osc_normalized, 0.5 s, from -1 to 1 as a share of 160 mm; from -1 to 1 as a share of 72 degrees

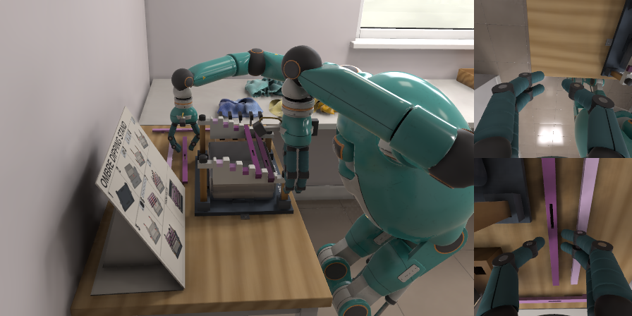R 630 -226 35, 0 0 -100, 100 4 0, 25, tips 0 -22 146, 12 21 147, -12 20 147. L 388 367 229, 0 0 -100, 1 -100 0, 27, tips 0 23 146, 12 -22 147, -12 -21 146. Base. Camera 562 1111 648, -8 -89 -44, -100 7 3

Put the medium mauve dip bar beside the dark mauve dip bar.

[0.001, -0.001, -0.095, 0.000, 0.000, 0.000, 0.61, 0.000, 0.000, 0.000, 0.000, 0.000, 0.000, 0.000, 0.000, 0.000, 0.000, 0.000, 0.000, 0.000, 0.000, 0.000, 0.57, 0.000, 0.000, 0.000, 0.000, 0.000, 0.000, 0.000, 0.000, 0.000, 0.000, 0.000, 0.000]
